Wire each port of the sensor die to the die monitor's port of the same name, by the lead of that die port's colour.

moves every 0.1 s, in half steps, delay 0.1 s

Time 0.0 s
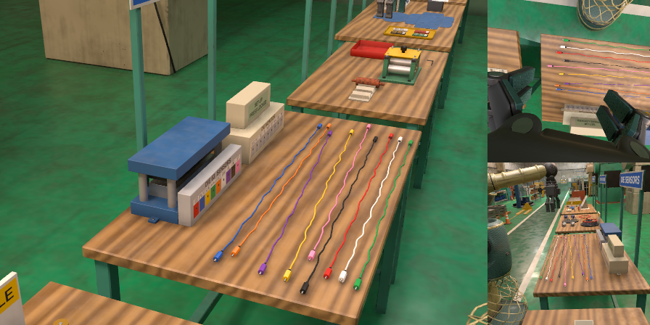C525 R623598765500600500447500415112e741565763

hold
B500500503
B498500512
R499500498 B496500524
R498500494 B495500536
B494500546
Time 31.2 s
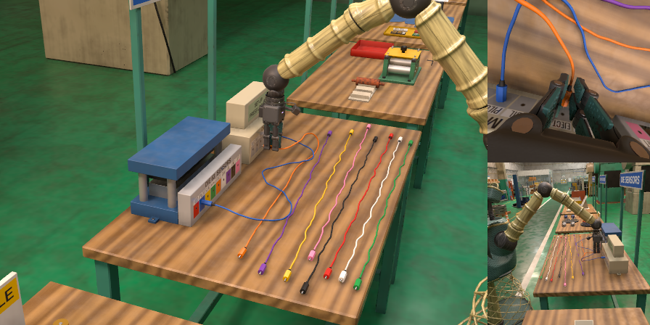C525 R527701723500600500464500407014e617570687

hold
R491498499
R482496499
R481498501
R483498505
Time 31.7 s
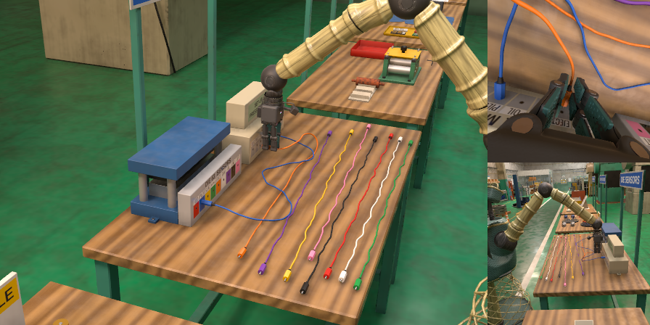C525 R525700723500600500464500407014e615571687

R485498506
R483498507
R481500506
R481498506
hold
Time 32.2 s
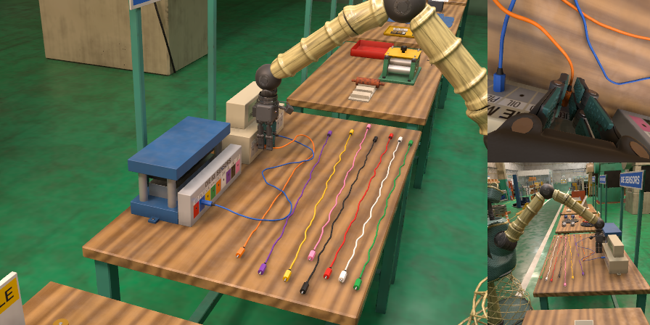C525 R522700724502600500464500407014e613574688

hold
R496498502
R502498499
R503498497
R503498497
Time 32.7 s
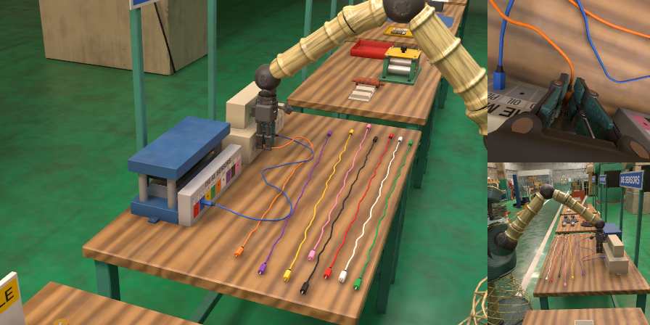C525 R521701724501600500464500407014e613574688

hold
hold
hold
hold
hold
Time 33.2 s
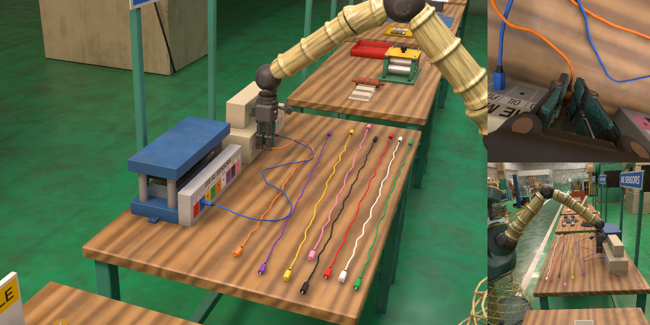C525 R521701724500600500464500407014e613573688

hold
hold
hold
hold
R503498497498500501512
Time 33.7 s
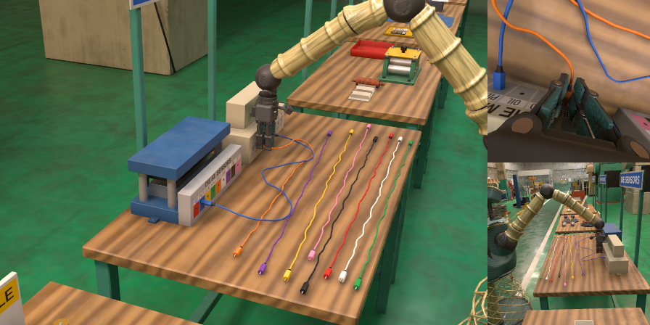C525 R521701724500600500464500407014e613573688

hold
R503498497500498500500
hold
hold
R507486497
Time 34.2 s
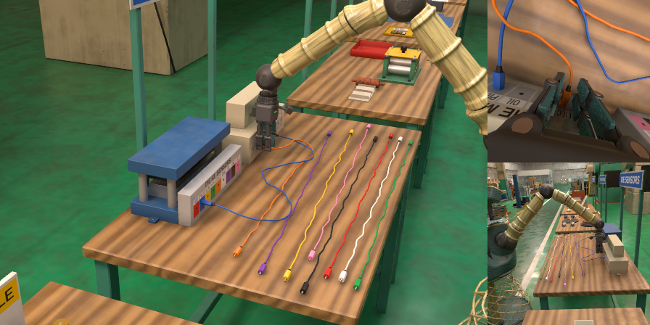C525 R521700724500600500464500407026e613573688

R515466489
R527454465500490500500
R538454435500478500500
R536468408500468500500
R523484391500462500514
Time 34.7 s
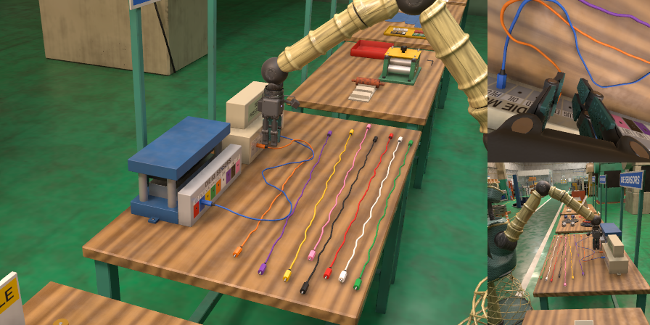C525 R527692716500600500472500404026e621566684

R503496384500462500500
R487502382502462499500
R475504381499462498500
R471504380499464498500
R469504383498464501500
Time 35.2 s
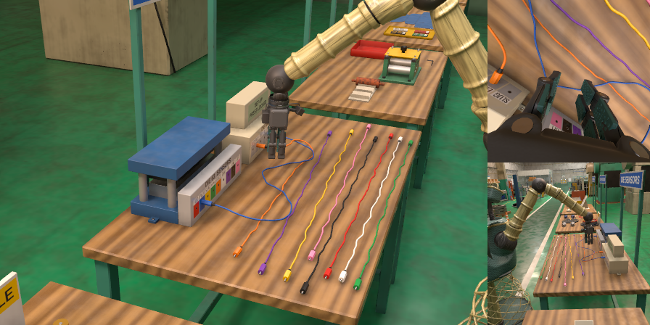C525 R527691685500600501508501400040e624562674

R469504383498464501500
R469504383498464501500
R467506382500464500500
R468506384500464500500
R469504383498464501500
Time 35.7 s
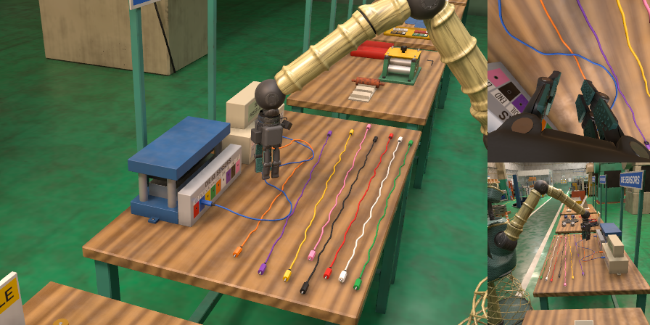C525 R518692652500600501542501409040e618567662

R470504385498466501500
R469504383498464501500e473530450
R469506383498464501500e473532449
R470506385498466501500e470536454
R469504383498464501500e468542455
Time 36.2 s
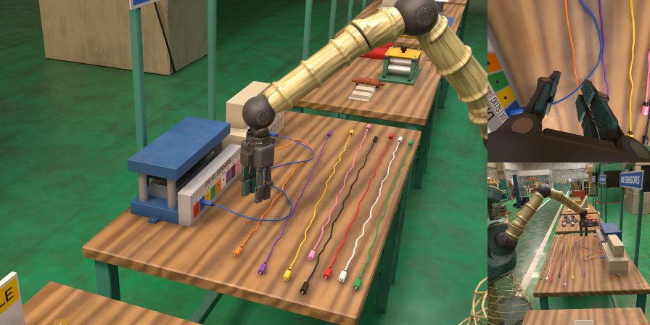C525 R510694620500600501570500429040e610575649

R470506385500464500500e470546454
R472506388499466503500
R474504398499470503500
R478502420498476501500
R484502444498482501500
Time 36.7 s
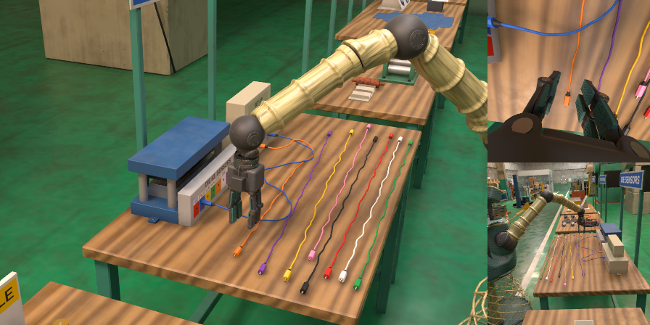C525 R502695588500600501590500455040e602588635

R492500471498490501500
R498498490
hold
R500500500
hold
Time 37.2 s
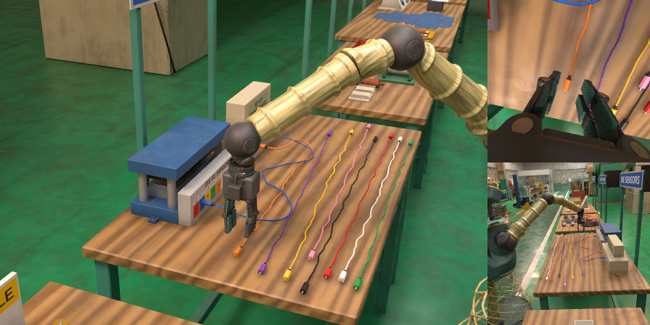C525 R500696581500600500593500463040e600592631

hold
R500516500500500500488
R500536500
R500554500
R500558500
R502546499
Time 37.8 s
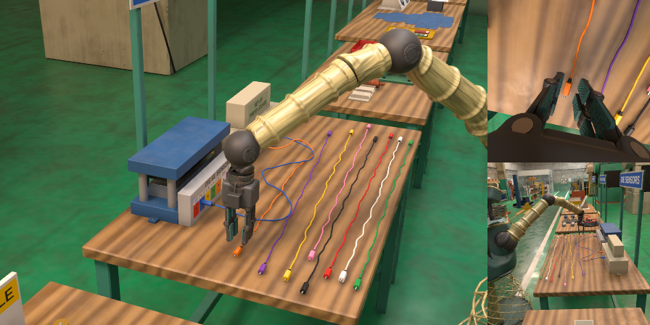C525 R500703580500600500593500463028e598595631

R502530499
R500514500501498502500
R500504500
R500500500500500500500
R502498499
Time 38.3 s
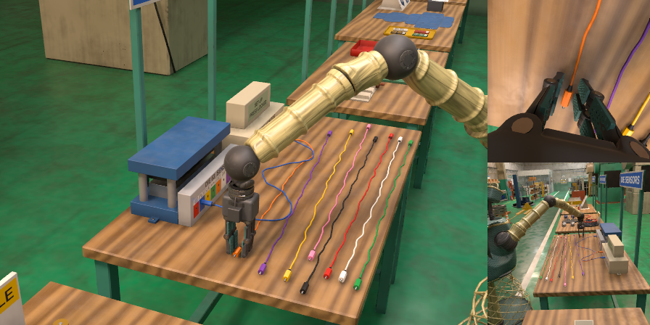C525 R500710580500600500593500464028e596598630

R502498499500500500472
hold
hold
hold
R500496500
R500478504500504500500
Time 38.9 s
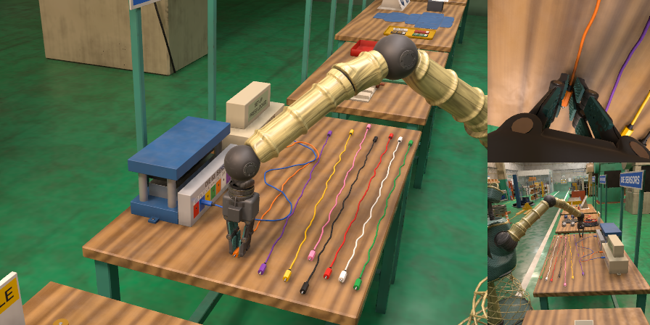C525 R500710580500600500593500464013e596598630

R501456513500508500500
R503438529500520500500
R506432547500532500500
R507452564499544498500
R509478574499552498500
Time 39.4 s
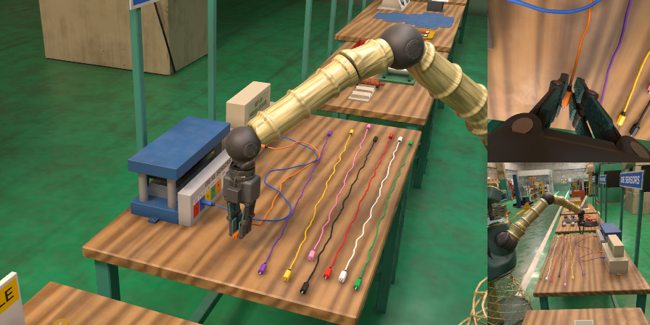C525 R501698587499600500587500450013e601590633

R506494579502556499500
R506498579502556499500
R508498579500556500500
R508498579500556500500
R508498579502556499500
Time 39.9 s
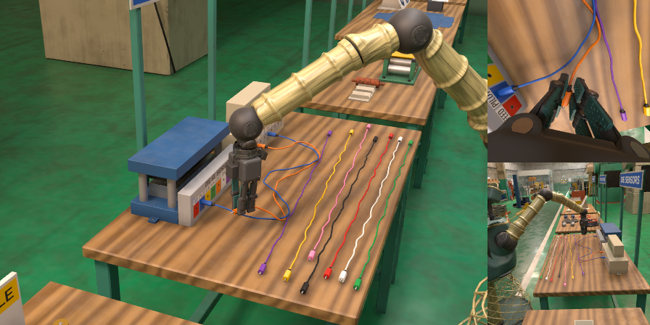C525 R502695608500600499550500413013e606582638

R507498575502554499500
R508496577500556500500
R508498579500556500500
R504500578500554500500
R499504576502552499500
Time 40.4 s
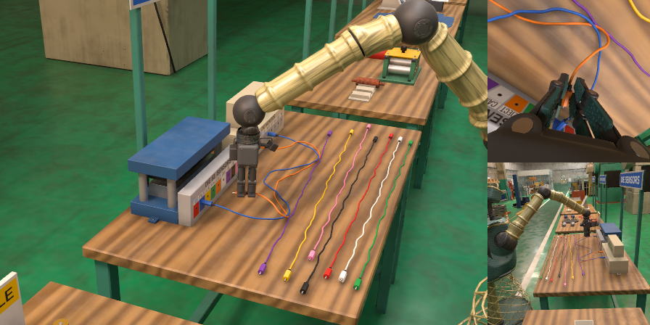C525 R504695630500600499498499400013e609578641

R482516568502542499500
R466526555500528500500
R462528535500514500500
R473522518
R487510505
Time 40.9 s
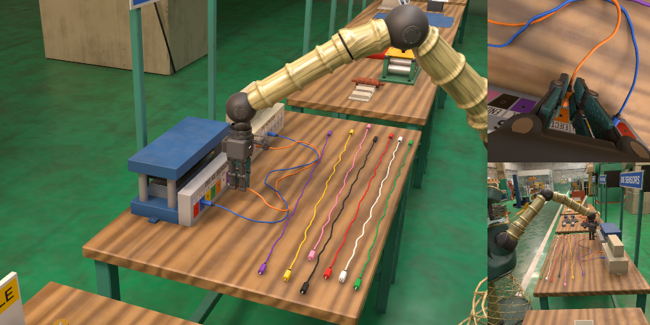C525 R498700647500600499464500407013e604583645

hold
hold
hold
R491498499500502500500
R485496500
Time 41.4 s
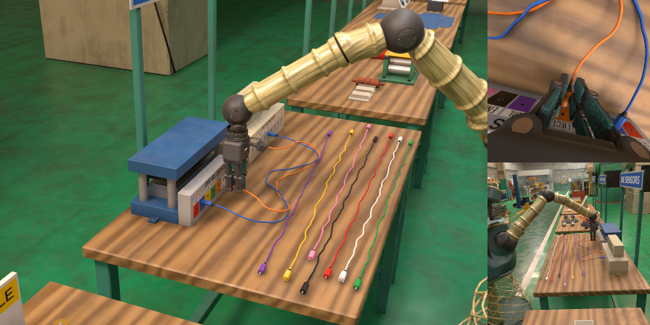C525 R497701647500600500464500407013e602585645

R483500500
R483500505
R483498507
R483498507
R481500508
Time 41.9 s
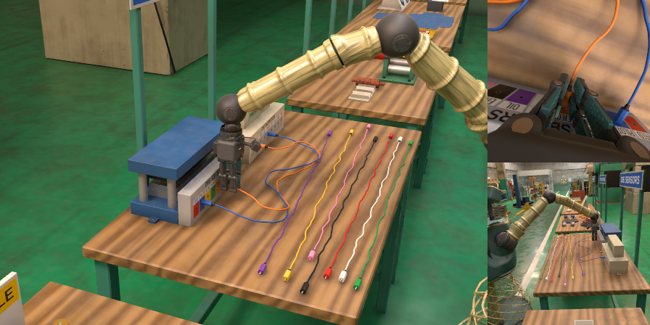C525 R492701648500600500463500407013e599588646

R481500508
hold
hold
R494500502
R500500500
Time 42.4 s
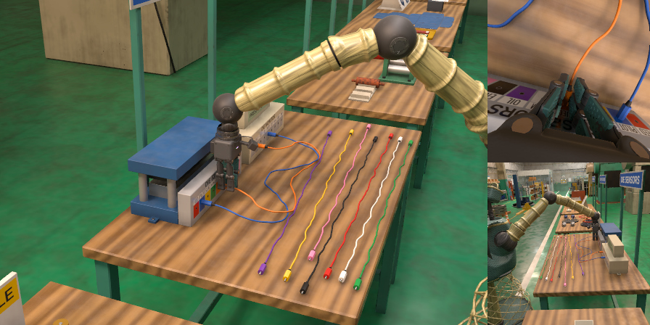C525 R491701649501600500464500407013e598590646

R502500499
hold
R502498499
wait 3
R502500499500500500512
hold
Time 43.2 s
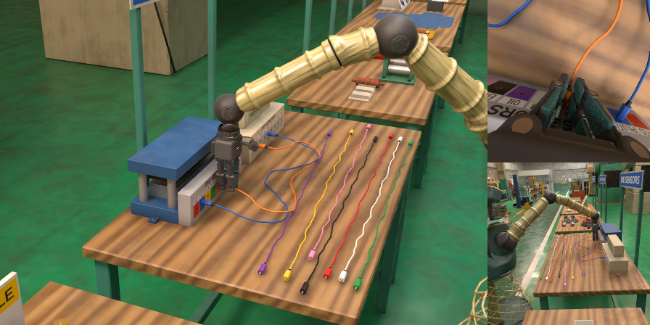C525 R491701649500600500464500407013e599588646

hold
R502498499
R504494498
R508478493
R518460482500496500500e524474484
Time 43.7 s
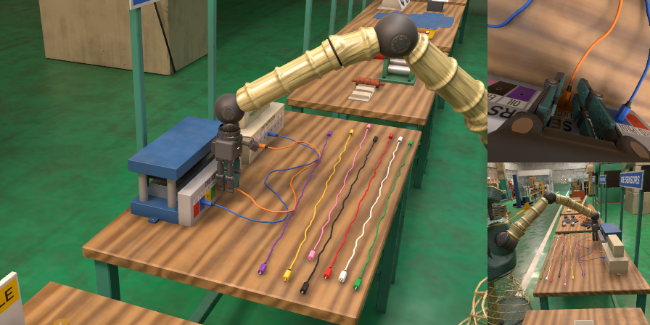C525 R491701648500600500464500407026e599588646

R531454455500484500500
R541460425500472500500
R541474405502462499500
R536490397502452499514
R528500398500448500500
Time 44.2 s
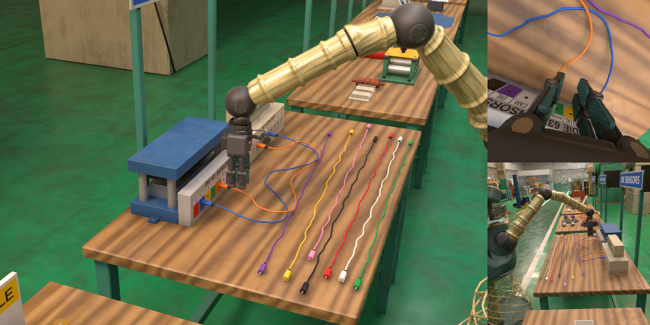C525 R500691634500600500482500402026e608580640

R522504405500446500500
R521506407500446500500
R519508408499446498500
R518508406499446498500
R517508409498446501500
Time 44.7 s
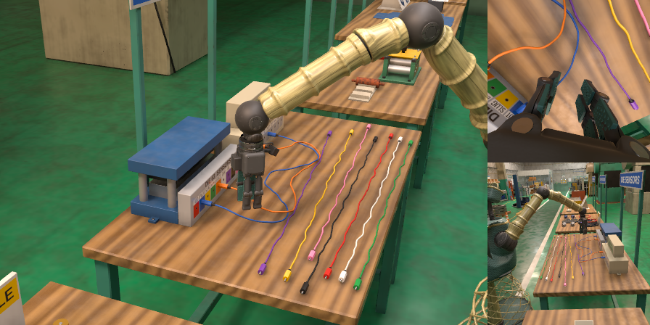C525 R507692607500600501534501406040e610579634

R518506406498444501500
R518506406500446500500
R518506406500446500500
R518508411500446500500
R516506418498450501500
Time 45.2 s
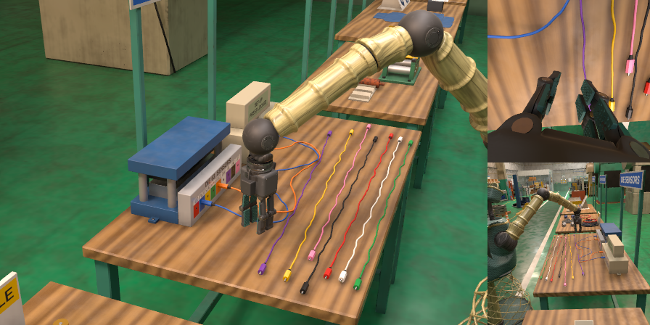C525 R512694581500600501577501436040e609583628

R515506425498456501500
R512504443500466500500
R506504463499478498500
R503500481497490499500
hold
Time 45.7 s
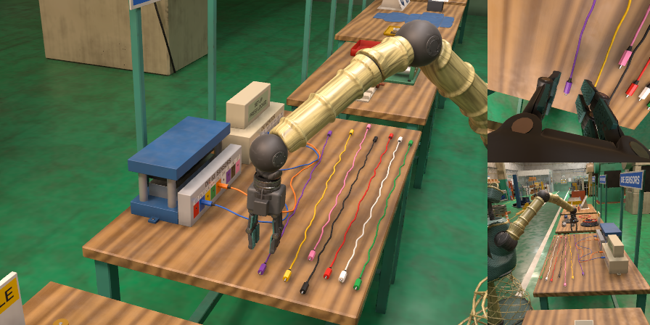C525 R515696563500600501595500468040e607588622

hold
hold
hold
hold
R501500502
hold
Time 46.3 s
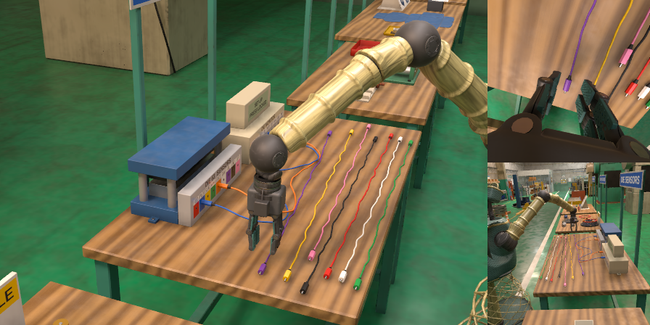C525 R515696562500600500595500469040e607588623

hold
hold
R502518499500498500488
R499536498
R499554498
R500556500
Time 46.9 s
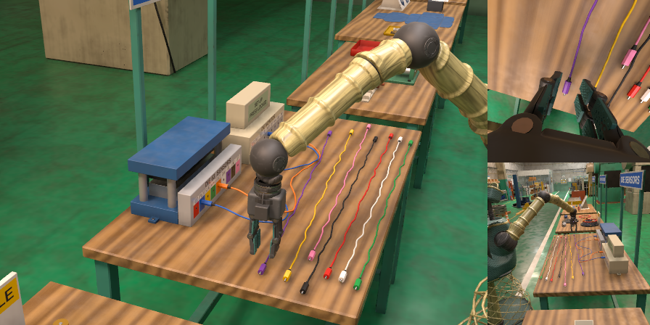C525 R515700563500600500595500470028e606589622

R502546499
R502530499
R500514500
hold
hold
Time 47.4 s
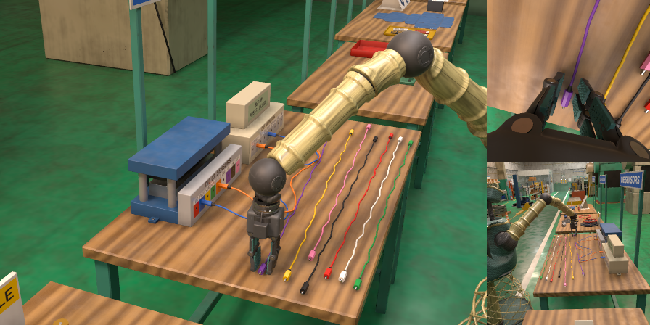C525 R515711562500600500595500470027e603594621

hold
R502500499500500500472
hold
R500500500
hold
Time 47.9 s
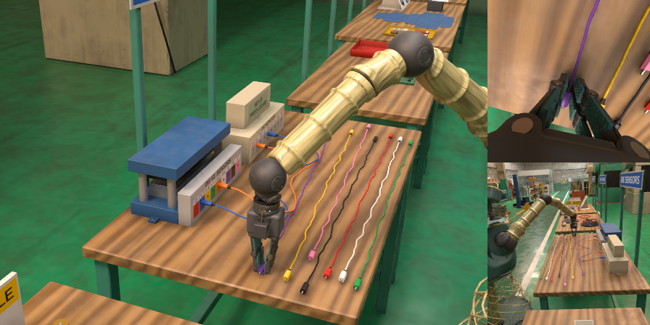C525 R515711562500600500595500470014e603594621

R500496500
R501478502501506502500
R502454504501514502500
R501422508500524500500
R502402514499534498500
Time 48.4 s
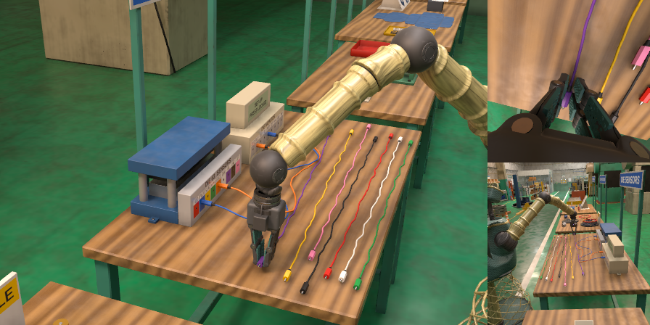C525 R515704563499600500593500463013e605591621

R501404530499540498500
R502422547502542499500
R497456572502544499500
R498488596500546500500e521468526
R498506607499544498500
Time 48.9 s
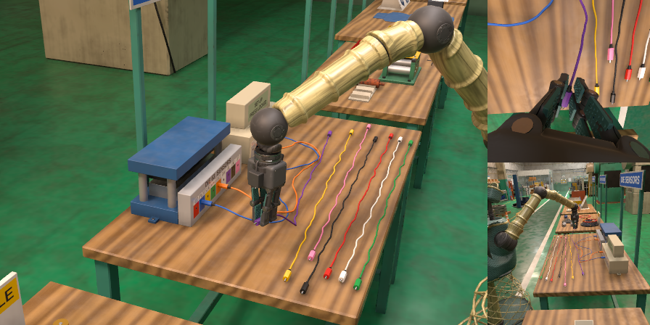C525 R515684577500600500571500430013e614579625

R498512611500544500500
R499514613502544499500
R499514613502544499500
R498514611500544500500
R500514610500544500500
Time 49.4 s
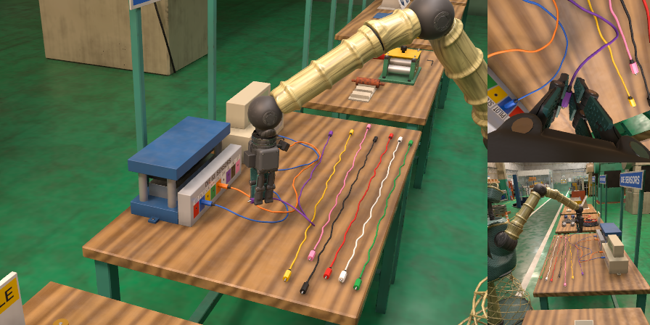C525 R514688608500600500535500406013e617573635

R500514610502542499500
R498514611502544499500
R498514611502544499500
R498514611500542500500
R496516612501544502500
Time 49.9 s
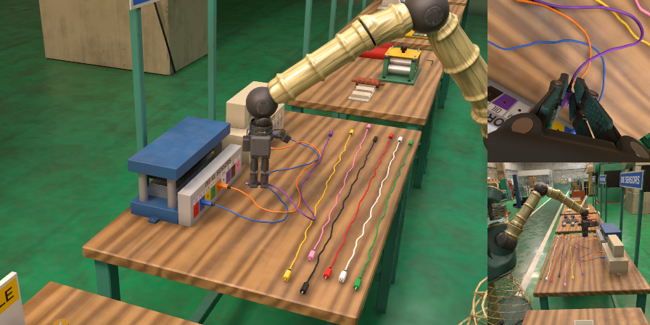C525 R513692639500600500494500400013e616571644

R492520607503542501500
R476528590502532499500
R461534570502520499500
R461532542500510500500
R471522518
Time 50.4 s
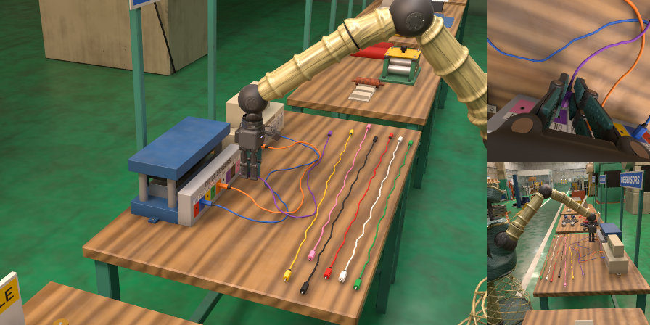C525 R507699664501600500464500407013e609576653

R486508503
hold
hold
hold
hold
R500498500
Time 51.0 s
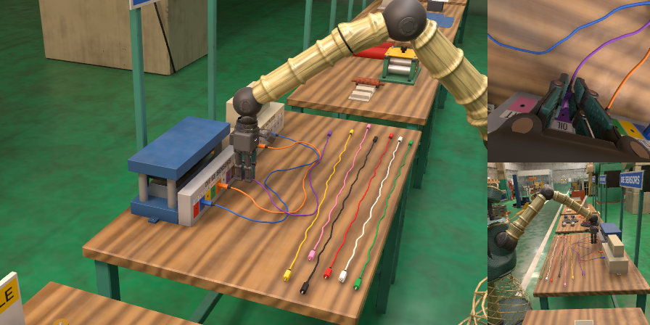C525 R504701665500600500464500407013e606579655

hold
R499498498
hold
hold
R502498499
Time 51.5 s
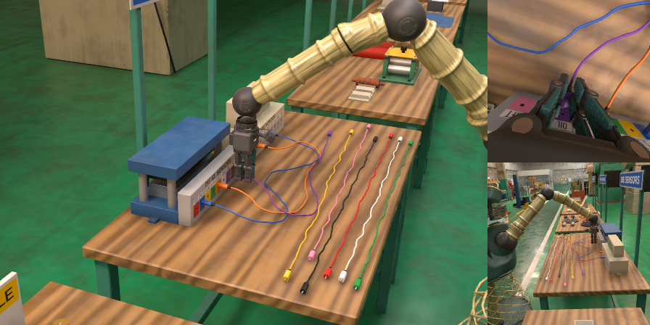C525 R503701665500600500464500407013e605579655

hold
R496498500
R488498498
R483500500
R484502502
R484500504
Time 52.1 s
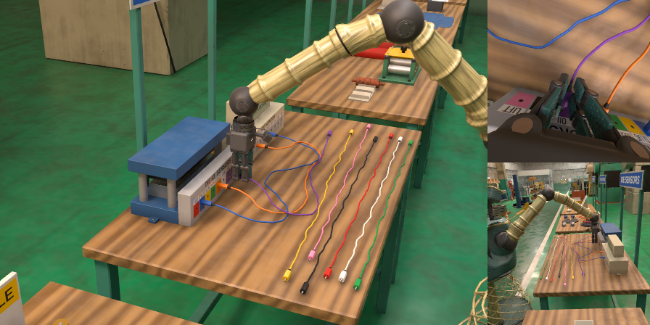C525 R501701665500600500464500407013e604581655

R483498507
R481498508501500502500
R481500506
R483500505
hold
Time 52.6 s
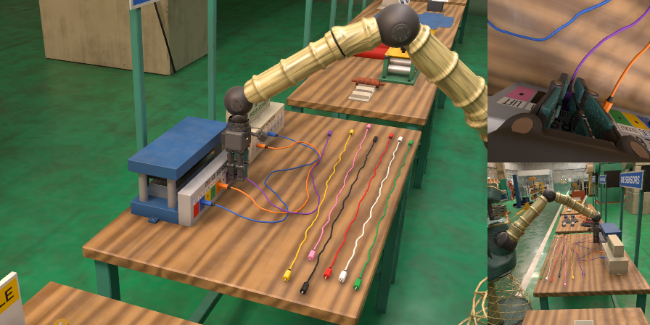C525 R498701666501600500464500407013e602583656

R491500504
R498500501e504496490
R502500499e506494489
hold
R504498498
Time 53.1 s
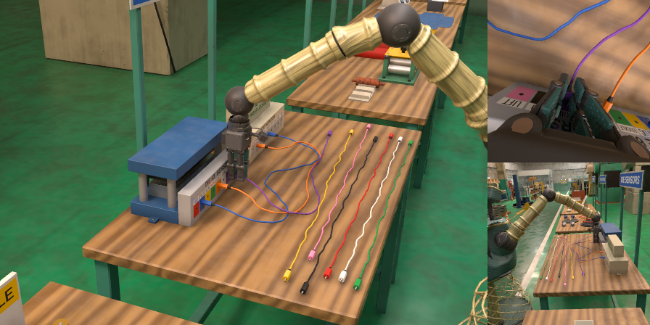C525 R498701666500600500464500407013e602583654

hold
hold
R502498499
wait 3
R502498499500500500513
hold
hold
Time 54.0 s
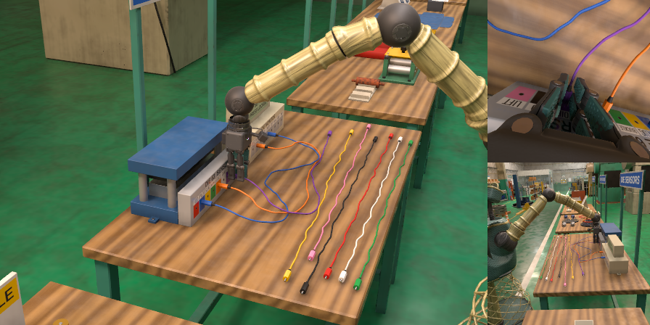C525 R498701666500600500464500407020e602583654

hold
R504492498
R516472496500502500500
R537454500500508500500
R570452517500518500500
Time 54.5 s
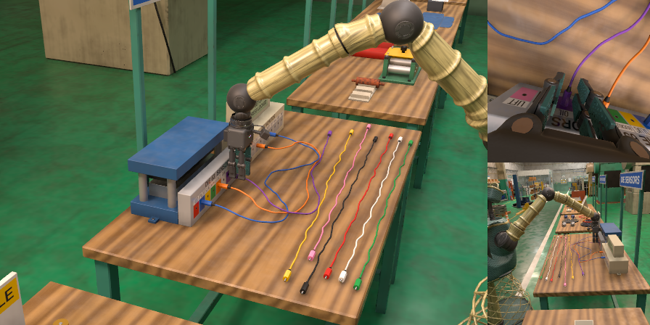C525 R500697666500600500462500407026e604581654

R591464538500530500500
R596480560500536500500
R590494578499538498514
R579502593499538498500
R570504603501538497500
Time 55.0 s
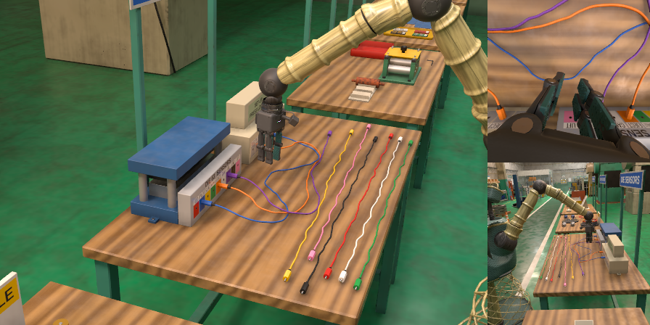C525 R524691681499600500436499423033e620566655

R569506606501538497500
R569506606501538497500
R567504607500538500500
R565504607500536500500
R567504607501536497500
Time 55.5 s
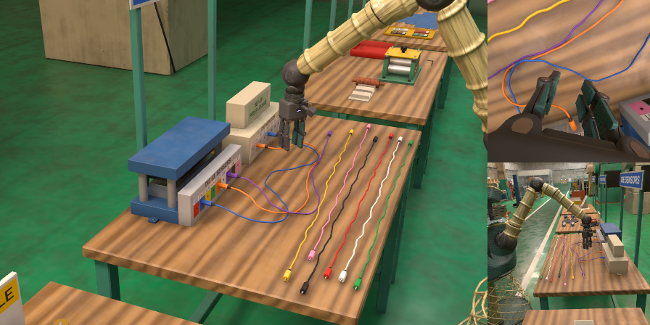C525 R543692711499600499413499451040e627560665

R567504607502538499500
R566506605502538499500
R567506607502536499500
R566504605502536499500
R566504605501536497500
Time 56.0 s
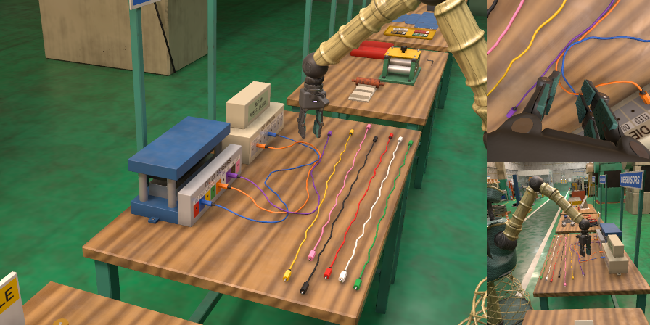C525 R561694741499600500401499484040e630559676

R567504607501538497500e494510539
R566504603500536500500e495510541
R561504596500534500500e496510543
R553502582502528499500
R537502558502520499500
